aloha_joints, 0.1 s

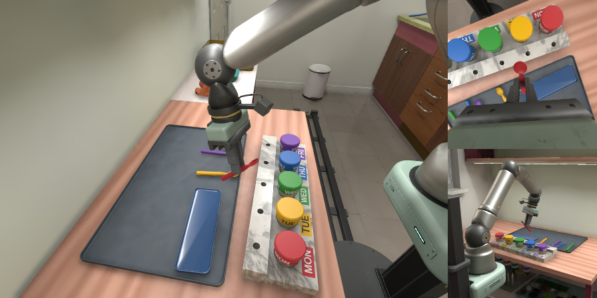R joints 2 37 7 86 7 71 21, 564 66 133, -24 17 -96, 34 94 8, 11. Torso joints 475. Base. Camera 549 442 491, 10 -77 -63, -99 -13 1
[0.040, 0.638, 0.131, 1.506, 0.115, 1.239, 0.363, 0.10, 0.475, 0.000, 0.000, 0.000]

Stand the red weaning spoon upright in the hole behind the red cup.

[0.032, 0.706, 0.153, 1.406, 0.175, 1.415, 0.415, 0.08, 0.475, 0.000, 0.000, 0.000]
